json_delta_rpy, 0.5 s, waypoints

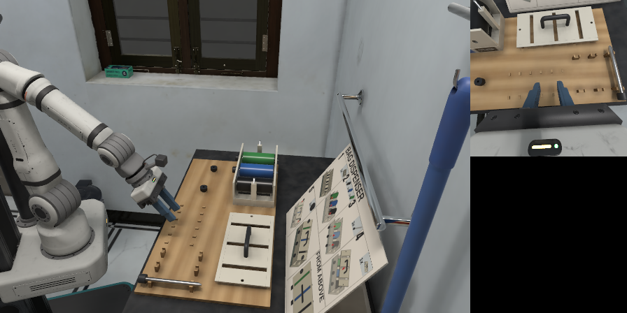R 390 -207 920, 52 -22 -82, -40 -92 0, 34. Base. Camera 337 -988 1551, 24 82 -51, 96 -28 0

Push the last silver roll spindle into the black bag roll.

{"arm": {"position": {"x": -111.7, "y": -141.3, "z": -14.0}, "rotation": {"roll": -0.3, "pitch": 0.4, "yaw": -0.3}}, "base": {"forward": -0.1, "left": -0.1, "turn_left": 0.0}}
